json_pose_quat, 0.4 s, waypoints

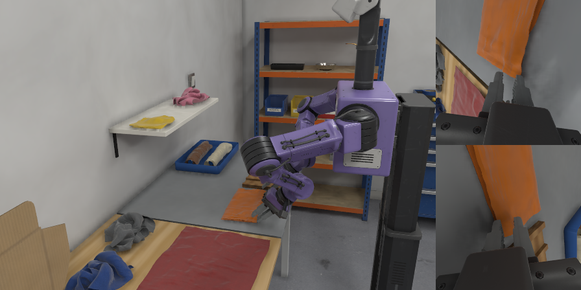R 387 -133 35, 72 7 -70, 70 -8 71, 18. L 380 110 35, 71 -8 -70, -70 -7 -71, 18. Base. Camera 148 1323 732, 28 -90 -32, -96 -29 -3
{"right": {"position": [0.387, -0.133, 0.035], "rotation": [0.240, 0.667, 0.635, 0.308], "gripper": 0.018}, "left": {"position": [0.380, 0.110, 0.035], "rotation": [0.236, -0.663, 0.638, -0.310], "gripper": 0.018}, "base": [0.000, 0.000, 0.000]}

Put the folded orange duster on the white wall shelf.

{"right": {"position": [0.367, -0.128, 0.075], "rotation": [0.187, 0.695, 0.644, 0.260]}, "left": {"position": [0.364, 0.122, 0.072], "rotation": [0.192, -0.680, 0.656, -0.266]}}
